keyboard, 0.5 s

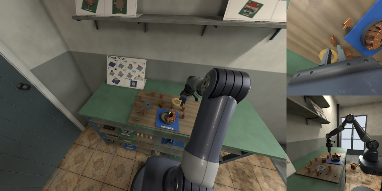R 322 604 490, 0 100 0, -75 0 -67, 22. Base. Camera 690, 0 72 70, 100 0 0

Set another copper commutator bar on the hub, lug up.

> f24
